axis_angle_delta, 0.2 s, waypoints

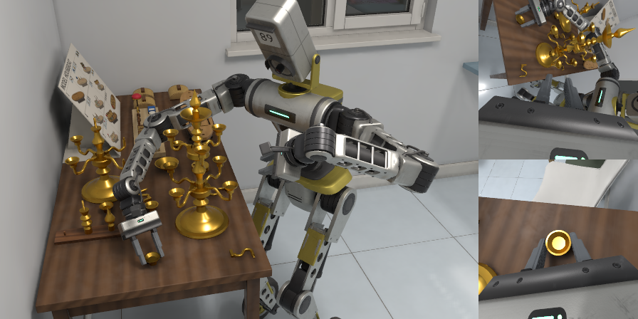R 582 -83 806, 17 65 -74, 97 -25 0, 45. L 409 185 1136, -12 -79 -61, -66 -39 64, 24. Base. Camera 1222 833 1743, -64 -58 -50, -67 75 -1

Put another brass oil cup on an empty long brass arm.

right position: -0.3 -1.0 2.0; rotation: -0.41 0.58 -0.71 0.7; gripper: 3.5
left position: 0.0 0.0 0.0; rotation: 0.32 0.45 0.83 0.1
base: 0.0 0.0 0.0
